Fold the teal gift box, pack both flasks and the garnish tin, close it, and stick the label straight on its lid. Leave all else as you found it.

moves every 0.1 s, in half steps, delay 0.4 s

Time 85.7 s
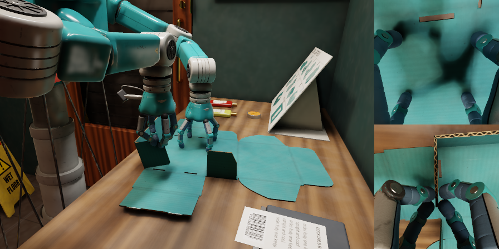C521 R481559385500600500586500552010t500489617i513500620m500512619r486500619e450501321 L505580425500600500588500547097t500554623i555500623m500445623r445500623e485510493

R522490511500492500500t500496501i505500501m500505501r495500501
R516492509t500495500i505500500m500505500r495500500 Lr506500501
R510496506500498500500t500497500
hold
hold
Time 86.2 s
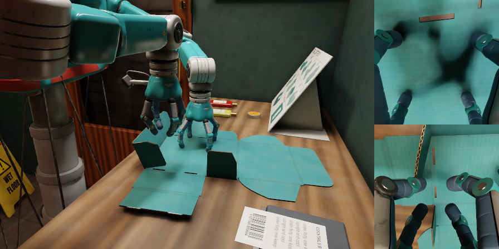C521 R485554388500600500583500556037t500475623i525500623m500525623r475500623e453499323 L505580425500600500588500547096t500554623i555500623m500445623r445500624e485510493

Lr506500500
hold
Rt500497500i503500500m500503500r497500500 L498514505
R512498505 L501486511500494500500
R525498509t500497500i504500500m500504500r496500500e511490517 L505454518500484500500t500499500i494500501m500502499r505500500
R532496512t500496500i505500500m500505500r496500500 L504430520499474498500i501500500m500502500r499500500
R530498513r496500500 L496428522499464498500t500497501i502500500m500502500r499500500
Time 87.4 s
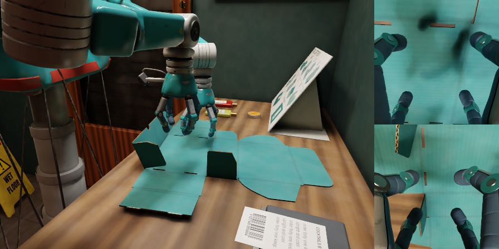C521 R494553391500600500582500557057t500465623i535500623m500535623r465500623e457497330 L505569430500600500578500563094t500553623i550500624m500446623r449500624e487505500

R533518511t500497500i503500500m500504500r497500500 L472466531501416502500t500499500i497500500m500504500r502500500
R533520511t500493500i507500500m500507500r493500500 L472474529500418500500t500499500i497500500r503500500
R532522512t500497500i503500500m500503500r497500500 L473482526500420500500t500491500i489500499m500511499r511500499
R526532511t500493500i507500500m500507500r492500500 L472492524500422500500t500498500i498500500m500502500r502500500
R522544506t500497500i503500500m500503500r497500500 L473500521500424500500t500495500i496500500m500505500r504500500e490512524
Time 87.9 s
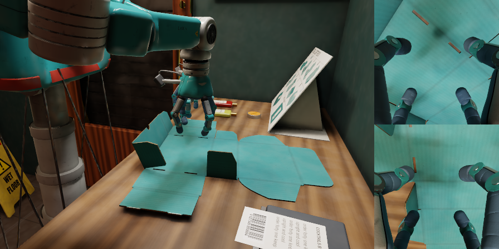C521 R503555394500600500582500557068t500459623i541500623m500541623r459500623e460497337 L499558438500600500516500599077t500546623i544500623m500456623r457500623e486506509

R514558504t500493500i507500500m500507500r492500500 L473502521500424500500t500495500e495500523
R507568501t500498500i503500500m500503500r497500500 L473502521500424500500t500495500i495500500m500505500r505500500e497492524
R502560499t500495500i506500500m500506500r494500500 L473502521500426500500t500495500e493502524
R502546499r497500500 L473502521498426501500t500495500i495500500m500505500r505500500e489508522
R500530500m500503500 L473502521498424501500t500495500i495500500m500505500r504500500e487512523
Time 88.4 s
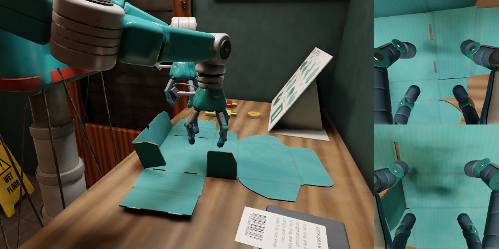C521 R511564397500600500582500557084t500451623i548500623m500548623r452500623e461500346 L492554445500600500445500584068t500543623i538500623m500461623r462500623e483510516

R498520501 L473502521500424500500t500495500i495500500m500505500r505500500e494498522
R498518501 L474502523501426502500t500495500i495500500m500505500r504500500e494498522
R497522499 L475502521500426500500t500495500i495500500m500505500r504500500e486510521
R497524499 L477504521500424500500t500495500i495500500m500505500r504500500e490502524
Rr500500501 L479502520500426500500t500495500i495500500m500505500r504500500e491500521
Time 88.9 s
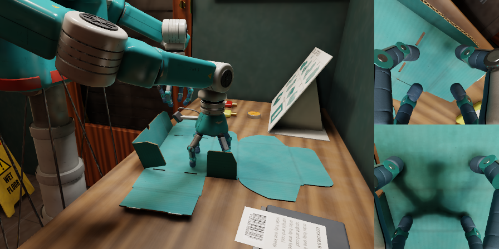C521 R513579397500600500582500557095t500446623i554500623m500554623r446500623e460507351 L485555450500600500404500529054t500535623i533500623m500467623r467500623e481511523

L482502517499440503500t500495500m500504500r504500500e488510516
L488502511498456501500t500495499i493500498m500508498r507500498
Ri500500501 L495500507500476500500t500489496i484500494m500516494r516500494
Lt500499500i498500500m500502500r501500500
Rm500501501 Li504500502m500496502
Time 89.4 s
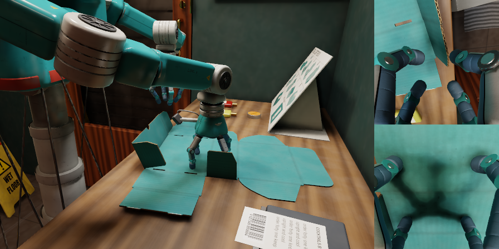C521 R513579397501600500582499557095t500445623i555500622m500554623r446500622e460507352 L478556456501600500408501461040t500527623i526500623m500474623r473500623e479511529

Ri500500502 Li508500503m500492503
Lr496500502
Rr499500502
Rt500500501 L506500499
L508500498
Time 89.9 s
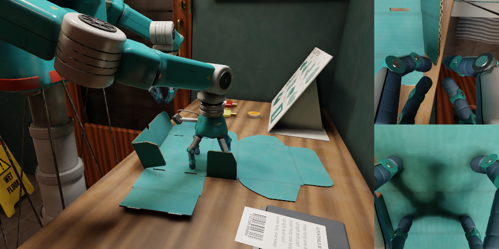C521 R513579397501600500582499557096t500445623i555500622m500554623r446500622e460507352 L476557458500600500418500442026t500521622i518500622m500482622r480500621e477513530

Ri501500501
hold
Rt500500499m500502500
Rr499500501
L503506501
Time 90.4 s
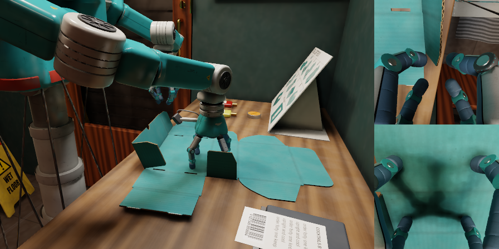C521 R513579397501600500582499557096t500445624i554500623m500554624r446500623e460507352 L477557458500600500418500443033t500523623i523500623m500477623r476500623e477513530

L504524500500498500500
Rm500501499 L506538499501496502500t500499500i499500500m500501500r502500500
L504540498t500496499i493500498m500507498r508500498
L504536500500498500500t500496500i496500500m500504500r504500500
Rm500499500 L504534500t500495498i492500497m500508497r508500497
Ri502500501r499500500 L503530501t500492497i489500495m500511495r511500495
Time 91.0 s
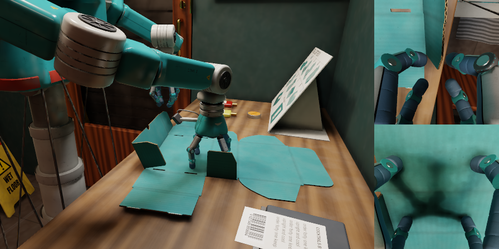C521 R513579397501600500582499557097t500445623i554500623m500555624r446500623e460507352 L477561458500600500419500441033t500523623i523500623m500477623r476500623e476515530

L502516499t500491496i487500494m500513494r513500494
Lt500503502i504500502m500496502r496500502
Lt500505503m500491504r492500504
Lt500502501i503500502m500498502r499500501
Lt500490495i487500494m500513494r514500493
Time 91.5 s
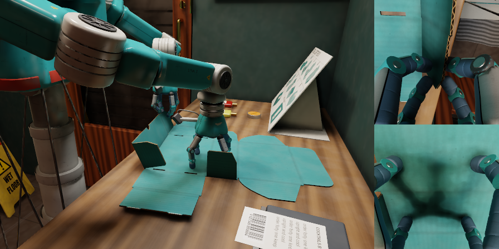C521 R513579397501600500582500557096t500445623i554500623m500555623r446500623e460507352 L477569458500600500419500441016t500516621i513500620m500487620r487500620e474518530

L503500501t500500501i502500502m500498501r499500501
Lt500499502i500500502m500501502r500500502
Lt500502501i502500502m500499501r499500501
Rr498500502 Lt500491495i487500493m500514493r513500493
Lt500500501i501500501m500499501r499500501
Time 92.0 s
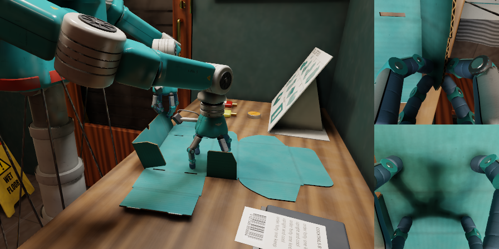C521 R513579397501600500582500557096t500445623i554500623m500555623r446500622e460507352 L477569458500600500419500441011t500513620i511500619m500488620r489500620e473518530

Lt500499502i499500502
Lt500499500i497500499m500503499r504500498
Lt500488493i483500490m500517490r518500490
Lt500481488i474500481m500528481r528500481
Lt500483490i475500483m500524484r525500484
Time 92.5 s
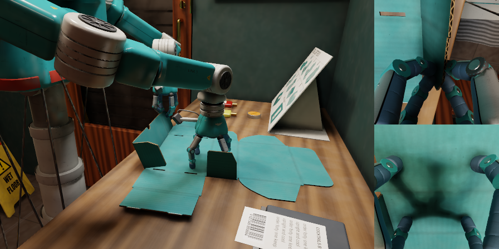C521 R513579397501600500582499557096t500445623i554500623m500555623r446500623e460507352 L477569458500600500419500441011t500513622i511500621m500489621r488500621e473518530

Lt500485491i475500482m500522485
Ri502500500 Lt500487491i476500483r524500483
hold
Li475500482
hold
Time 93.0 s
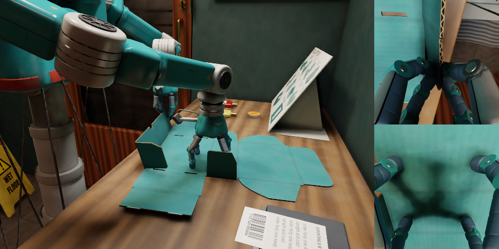C521 R513579397501600500582500557096t500445623i554500623m500555623r446500623e460507352 L477569458501600500420501440004t500509621i510500621m500492620r490500621e473518530

Ri503500501
hold
L504498500499508503500
L517494498499524503500
L532490492502546504500
Rr497500500 L548492483501576502500
L554492473501596502500t500488493i475500481m501521485
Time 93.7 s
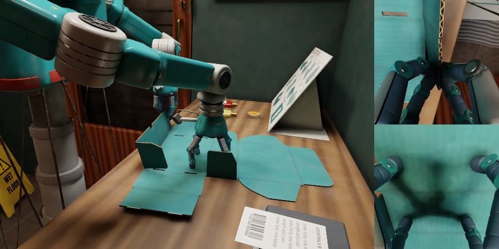C521 R513579397501600499582500557096t500445623i554500623m500555623r446500623e460507352 L478569458501600500420501440004t500509621i510500621m500492620r490500621e473518530

L544494467499602503500
L533494464499604503500e531464465
L522494461500604500500e529466461
L514494458500602500500
Ri503500501 L506494456500602500500
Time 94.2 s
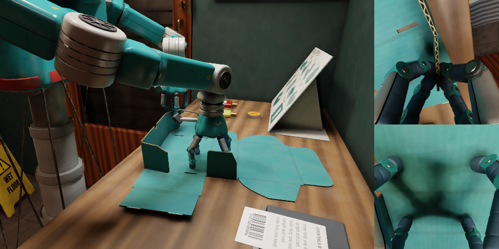C521 R513579397501600499582500558096t500445623i554500623m500555623r445500623e460507352 L487568455501600500401501489002t500508620i508500621m500493620r491500621e479512527

Rr497500501 L499496457500604500500i478500483m501521485
Ri503500501 L491498459500604500500
Ri503500501 L484498463500602500500
Ri503500502 L477498467500602500500
Rr497500502 L471498472500604500500m501521484
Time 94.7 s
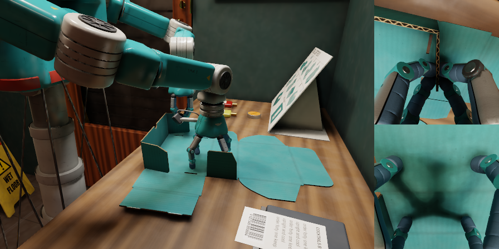C521 R513579397501600500582499557096t500445623i554500623m500555623r445500623e460507352 L491567443500600500441500581003t500509621i507500621m500493620r491500621e487503514

L466498480500604500500e509480475
R497524499 L469500485501590502500e507480480
Ri504500501 L483502489498554501500t500492495i476500481m501522484
L497502495498512501500i475500479m501522483
Rr497500500 L512502498496474500500t500494496m501523482
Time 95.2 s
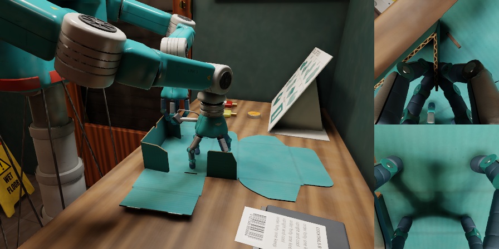C521 R513579397501600500582499557096t500445623i554500624m500554623r446500623e460507352 L485568435501600500533499595001t500507620i508500621m500493620r491500621e489499505

Ri505500500 L522500504496444500500i474500477m501523482
L531500511498418501500t500494496i474499478m501522482r524499483
L537498521498402501500i475499479m502522483r524499483
L532496530498398501500i475499479m502521483r524499482
Ri504500500 L525498534498400501500t500495497i483499488m501515490r517499490
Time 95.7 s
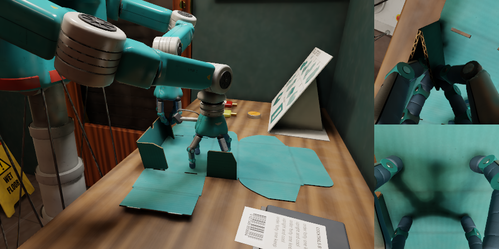C521 R513579397501600500582500557096t500445623i554500624m500554623r445500624e460507352 L482567434500600501551499586000t500505619i509500623m500492621r490500621e490498504

L515498535500408500500t500499499i496500498m500504498r504500498
L506496531501424502500t500501500i501500500m500499500r499500500
Ri504500500 L502498517501458502500t500502500i503500500m500497500r497500500
L503492505500486500500t500503500i503500500m500496500r496500500
L503470501t500505500i507500500m500494500r494500500e507480501
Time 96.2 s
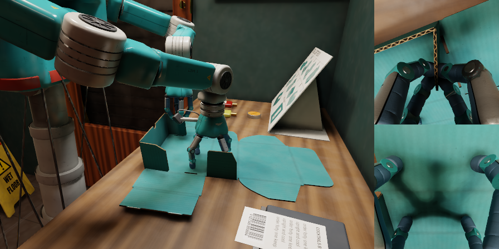C521 R513579397501600500582500557096t500445623i555500623m500554623r446500623e460507352 L490567441500600500460501592001t500508620i507500621m500493620r491500621e487503514

L510454501t500511501i511500500m500488501r489500501
Rr496500500 L528458505496502502500t500512502i510500501m500489502r491500502
L548476513495504503500t500508502i508500501r493500502
L573498522492504502500
Rr496500501 L590512524489504501500t500501501i503500501m500498501r498500501
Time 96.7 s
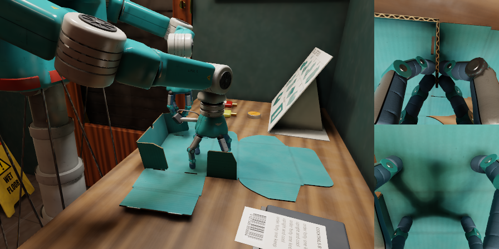C521 R513579397501600500582500557096t500445623i555500623m500554623r446500623e460507352 L490564444501600500437500578010t500512621i512500622m500489621r487500621e486502517

L599518528487504500500m500498501
L597518527488506502500r498500500
L598518529488506502500
Ri504500501 L590516524488504499500
Rr495500501 L563514516491502500500
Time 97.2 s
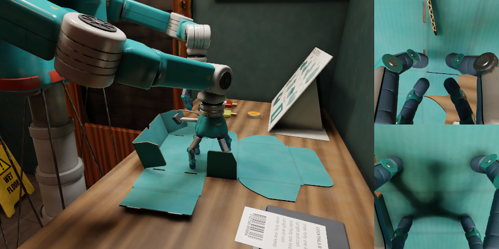C521 R513579397501600500582499557096t500445623i555500623m500554623r446500623e460507352 L508560448499600493439505579031t500523623i522500623m500478623r478500623e486498522

L536508508496502500500
L516502505
hold
hold
hold
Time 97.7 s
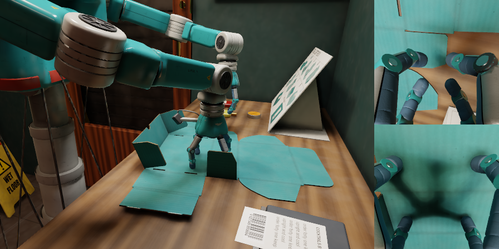C521 R513579397501600500582500557096t500445623i555500623m500554623r446500623e460507352 L528564454497599483442512581033t500523623i523500623m500477623r477500623e486500520

L500538496
L499572494
Ri505500501 L497572495
L500550496
L501536497e498514488
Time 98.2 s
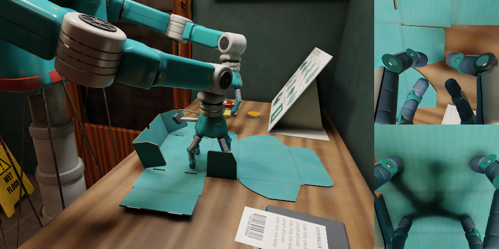C521 R513579397501600500582500557096t500445623i554500623m500554623r445500623e460507352 L530565454498598483442513581033t500523623i523500623m500477623r476500623e487500520

L501524497e500506491
L502512495
L501506490
L499506485
L499506485t500501501
